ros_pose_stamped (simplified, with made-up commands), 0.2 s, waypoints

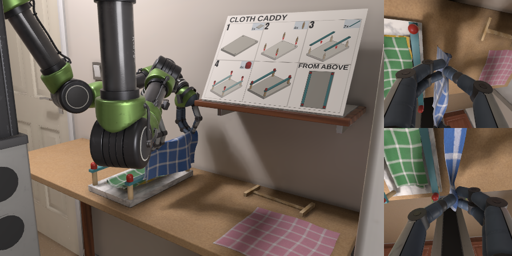R 370 -18 200, 0 -2 -100, -1 -100 2, 0, tips 0 5 142, 12 21 146, -12 21 146. L 568 -38 209, 0 -25 -97, 0 -97 25, 0, tips 0 1 143, 12 -13 146, -12 -15 145. Base. Camera -353 -702 501, 79 57 -24, 59 -81 1
right_pose: {position: {x: 0.3701, y: -0.0181, z: 0.2001}, orientation: {x: 1.000, y: -0.004, z: 0.000, w: 0.009}}
right_gripper: {position: 0.0000}
right_thumb: {thumb_x: 0.0000, thumb_y: 0.0048, thumb_z: 0.1420}
right_index: {index_x: 0.0115, index_y: 0.0212, index_z: 0.1457}
right_middle: {middle_x: -0.0115, middle_y: 0.0214, middle_z: 0.1458}
left_pose: {position: {x: 0.5679, y: -0.0384, z: 0.2085}, orientation: {x: 0.992, y: -0.002, z: 0.000, w: 0.125}}
left_gripper: {position: 0.0000}
left_thumb: {thumb_x: 0.0000, thumb_y: 0.0011, thumb_z: 0.1426}
left_index: {index_x: 0.0115, index_y: -0.0125, index_z: 0.1456}
left_middle: {middle_x: -0.0115, middle_y: -0.0153, middle_z: 0.1452}
base: {forward: 0.0000, left: 0.0000, turn_left: 0.000}

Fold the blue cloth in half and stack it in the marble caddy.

right_pose: {position: {x: 0.3758, y: -0.0090, z: 0.2141}, orientation: {x: 1.000, y: -0.004, z: 0.001, w: 0.000}}
right_gripper: {position: 0.0001}
right_thumb: {thumb_x: 0.0000, thumb_y: 0.0137, thumb_z: 0.1370}
right_index: {index_x: 0.0115, index_y: 0.0110, index_z: 0.1426}
right_middle: {middle_x: -0.0115, middle_y: 0.0120, middle_z: 0.1426}
left_pose: {position: {x: 0.5736, y: -0.0293, z: 0.2205}, orientation: {x: 0.994, y: -0.003, z: 0.002, w: 0.107}}
left_thumb: {thumb_x: 0.0000, thumb_y: -0.0088, thumb_z: 0.1375}
left_index: {index_x: 0.0115, index_y: -0.0039, index_z: 0.1420}
left_middle: {middle_x: -0.0115, middle_y: -0.0077, middle_z: 0.1428}
base: {forward: 0.0001, left: -0.0006, turn_left: 0.000}
